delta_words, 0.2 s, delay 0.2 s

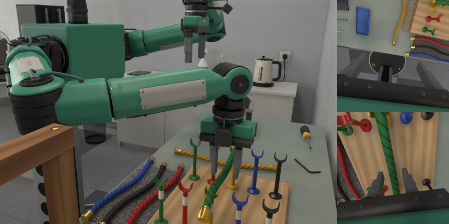R 132 329 611, 1 100 -1, 92 -1 -40, 40. L 84 111 943, 0 100 0, -41 0 -91, 110. Camera 448, 0 30 95, 100 -1 0

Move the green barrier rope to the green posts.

R left 1 down 2 away 1 tipaway 0 close 40 L right 0 tipaway 0
